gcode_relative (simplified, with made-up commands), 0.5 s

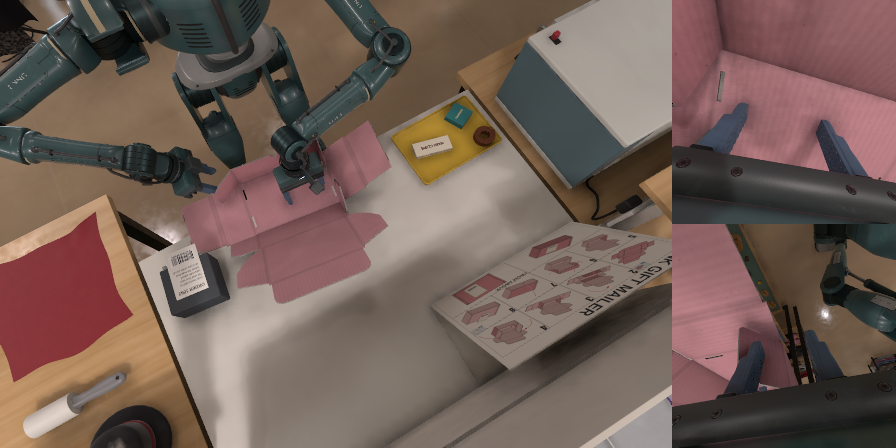R 309 -195 909, 6 46 -88, -99 12 0, 48. L 443 -2 876, 14 -1 -99, -8 -100 0, 80. Base. Camera 845 -88 1826, -29 11 -95, 48 87 -4

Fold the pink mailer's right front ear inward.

T1 G91 G1 X15.2 Y38.4 Z8.4 A0.0 B0.0 C0.0 S70.1
